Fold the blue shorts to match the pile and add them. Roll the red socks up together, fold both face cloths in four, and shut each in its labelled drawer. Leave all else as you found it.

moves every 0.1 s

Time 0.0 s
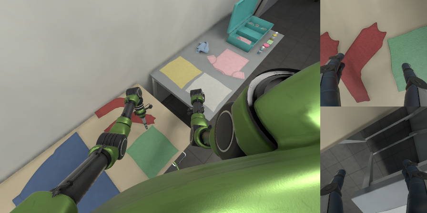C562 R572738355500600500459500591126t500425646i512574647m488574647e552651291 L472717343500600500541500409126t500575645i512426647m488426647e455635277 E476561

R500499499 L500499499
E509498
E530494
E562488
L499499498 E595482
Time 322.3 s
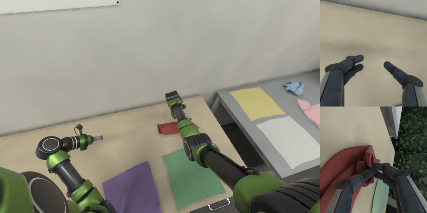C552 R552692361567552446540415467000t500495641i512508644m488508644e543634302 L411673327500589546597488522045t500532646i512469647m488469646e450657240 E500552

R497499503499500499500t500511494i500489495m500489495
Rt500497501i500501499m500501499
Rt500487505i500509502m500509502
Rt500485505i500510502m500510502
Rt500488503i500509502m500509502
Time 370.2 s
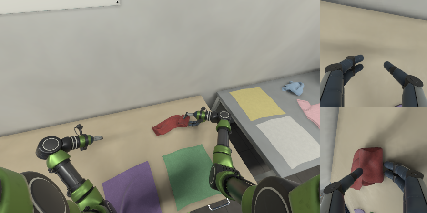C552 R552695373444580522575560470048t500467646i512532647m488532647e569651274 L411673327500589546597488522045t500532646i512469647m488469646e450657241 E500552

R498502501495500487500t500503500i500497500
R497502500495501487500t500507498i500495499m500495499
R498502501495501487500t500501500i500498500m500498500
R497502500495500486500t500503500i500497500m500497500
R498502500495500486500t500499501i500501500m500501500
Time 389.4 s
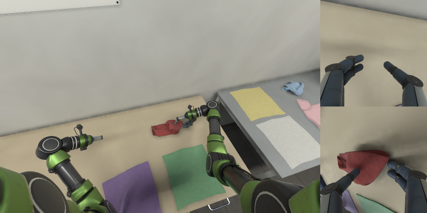C552 R539694365447585494584553509062t500460646i512539647m488539647e567646286 L411673327500589546597488522045t500532646i512469647m488469646e450657240 E500552

R498500499500500496500t500503500i500498500m500498500
R496501498501500493500t500507499i500494499m500494499
R494502498501500491500t500504499i500497499m500497499
R494503498501500490500t500511498i500491499m500491499
R494503498501500489500t500503500i500498500m500498500
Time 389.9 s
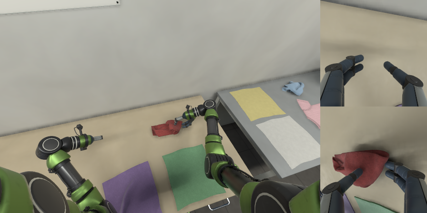C552 R537695365456590495589545509046t500469644i512532646m488532646e565647284 L411673327500589546597488522045t500532646i512469647m488469646e450657241 E500552

R494503498501500490500t500508499i500493500m500494500
R495502498t500513497i500489498m500489498
R496501498t500515496i500487498m500487498
R497501498501500500500t500511497i500490498m500490498
R497501499500500502500t500505500m500495500
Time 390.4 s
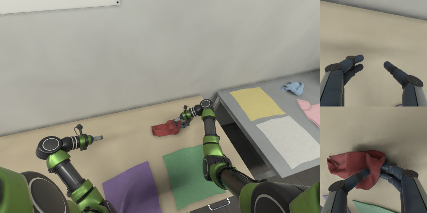C552 R535696365462592496592538510018t500484641i512519644m488520644e563648283 L411673327500589546597488522045t500532646i512469647m488469646e450657241 E500552

R497501499t500499502i500500501m500500501
R497501499500500503500t500494503i500503502m500503502
R497501498t500491503i500505502m500505502
R497501498500500503500t500495502i500503501m500503501
R497500498i500500501m500500501
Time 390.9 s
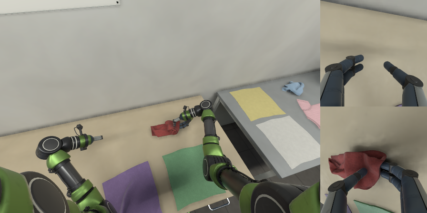C552 R534697365459591495590542510029t500477645i512523646m488523646e563648283 L411673327500589546597488522045t500532646i512469647m488469646e450657241 E500552

R497500498500500503500t500503500i500497500m500497500
R497499498500500503500t500513496i500489497m500489497
R498499498500500504500t500524490i500481493m500481493
R498499499499500505500t500527486i500478491m500478491
R499499499499500505500t500519490i500483493m500483493
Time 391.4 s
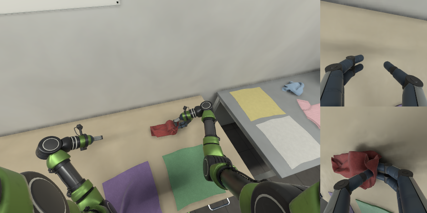C552 R533697364455589495589545510000t500493639i512510643m488510643e564648283 L411673327500589546597488522045t500532646i512469647m488469646e450657241 E500552

R498498499499500505500
R499498499500500505500m500486495
R498498499500500505500t500516492i500485494
R499498499500500505500m500486494
R498498498500500505500t500517492i500485494m500485494
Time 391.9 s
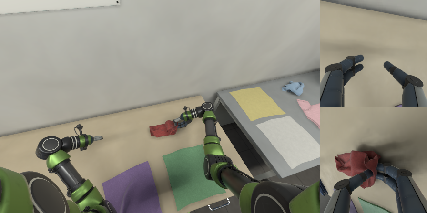C552 R532696364448585494585552509000t500493640i512509643m488509643e564647284 L411673327500589546597488522045t500532646i512469647m488469646e450657241 E500552

R499498499500500505500t500518491i500484493m500485493
hold
R500499499t500519490i500483493m500484493
hold
Rt500519489i500482492m500483492
Rt500520489
R500499499
Rm500483492
Ri500482491
Rt500520488
Ri500481491m500482491
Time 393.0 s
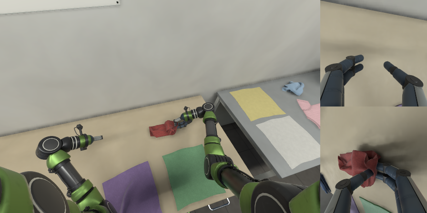C552 R532696364445583494583555509000t500493642i512509645m488508644e565647284 L411673327500589546597488522045t500532646i512469647m488469646e450657241 E500552

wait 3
R497494499500500494500
R494490498501499487500
R491485498502499482500
R490484497502499480500
R488485497502499480500
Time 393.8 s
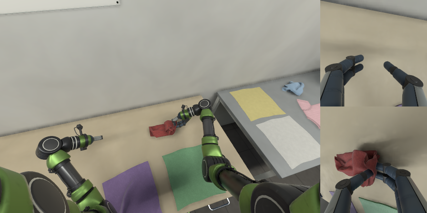C552 R530693364459591495591541511000t500493642i512509645m488508644e562648282 L411673327500589546597488522045t500532646i512469647m488469646e450657240 E500552

R486486497503499479500
R485486497503499479500
R484486497503499479500
R484487496503499480500
R483488496503499480500
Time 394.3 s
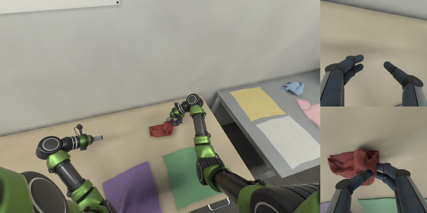C552 R525688363487599498598513513000t500493641i512509645m488508644e556649281 L411673327500589546597488522045t500532646i512469647m488469646e450657241 E500552

R482489496503499480500
R481491496503499481500
R480493496503499481500
R479494496503499481500
R479495496503499481500
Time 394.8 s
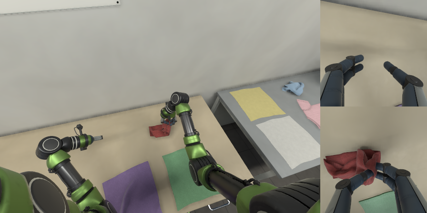C552 R518685362514599502598486514000t500494641i512509645m488508644e548648282 L411673327500589546597488522045t500532646i512469647m488469646e450657241 E500552

R479495496503499481500
R479495496503499482500
R479495496503499482500
R480498495503499483500
R480500495503499483500
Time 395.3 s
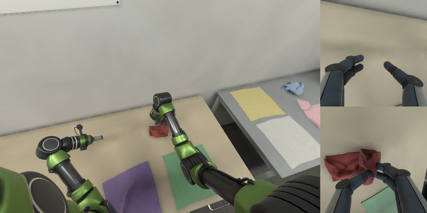C552 R510683361539592506591461515000t500494641i512509645m488508644e540645284 L411673327500589546597488522045t500532646i512469647m488469646e450657240 E500552

R480503495503499483500
R480504495503499484500
R480504495503499484500
R480505495503499484500
R480505495503499484500
